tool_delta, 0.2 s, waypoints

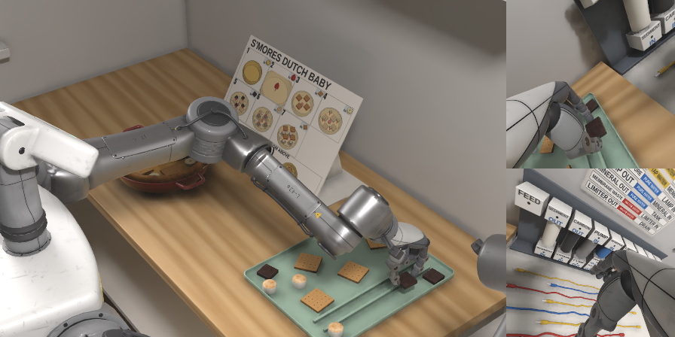R 438 927 850, 0 100 0, 97 0 24, 104, tips 9 -10 133, 25 112 135, 7 113 135, -11 113 131. L 294 1107 1208, 0 100 0, -84 0 -54, 17, tips 15 -28 134, 16 -75 135, 7 -47 76, -11 -44 68. Base. Camera 1163, -1 57 82, 100 1 0

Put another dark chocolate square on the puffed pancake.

R500500500 L486503470499500501485t500497499i500502500m500500500r500500500 B500500500
